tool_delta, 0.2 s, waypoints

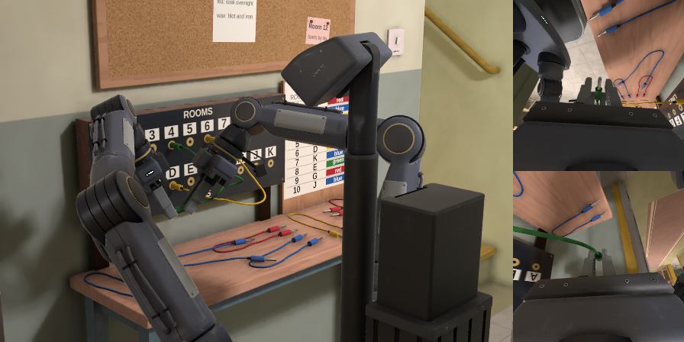R -140 427 1438, -56 79 -23, 38 0 -92, 12. L -180 431 1420, 42 89 17, -37 0 93, 25. Base. Camera 630, 0 24 97, 100 0 0

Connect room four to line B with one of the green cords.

R499500500501500501488 L500500499500500500502 B500501500
